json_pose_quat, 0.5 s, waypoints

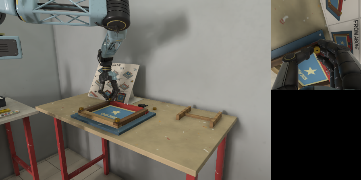R 644 235 69, 3 -1 -100, 100 -8 3, 19, tips 0 -18 174, 30 15 176, 0 24 179, -30 14 176. Camera 168 -948 433, 48 84 -25, 86 -50 -2
{"arm": {"position": [0.644, 0.235, 0.069], "rotation": [0.013, 0.733, 0.680, 0.005], "gripper": 0.019, "thumb": [0.000, -0.018, 0.174], "index": [0.030, 0.015, 0.176], "middle": [0.000, 0.024, 0.179], "ring": [-0.030, 0.014, 0.176]}}

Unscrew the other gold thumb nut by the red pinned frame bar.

{"arm": {"position": [0.645, 0.233, 0.069], "rotation": [0.007, 0.396, 0.918, 0.008], "gripper": 0.004, "thumb": [0.000, -0.010, 0.172], "index": [0.030, 0.014, 0.176], "middle": [0.000, 0.013, 0.175], "ring": [-0.030, 0.013, 0.176]}}
